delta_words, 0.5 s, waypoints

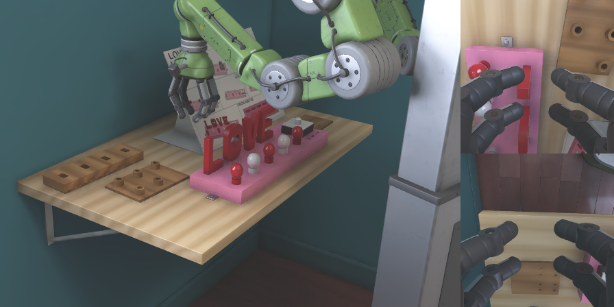R 437 558 1842, 0 100 0, -49 0 -87, 30, tips 18 -23 146, 18 23 147, -18 23 146, -18 -23 147. L -66 532 1459, 1 100 0, -85 0 53, 22, tips 18 19 146, 18 -19 147, -18 -20 146, -18 19 146. Base. Camera 732, 2 40 92, 100 -4 0

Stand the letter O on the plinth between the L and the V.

R right 0 close 1i500500500m500501500r500500500 L left 1 near 1 tipaway 0 open 1t500500500i500501500m500500500r500500500 B500500500
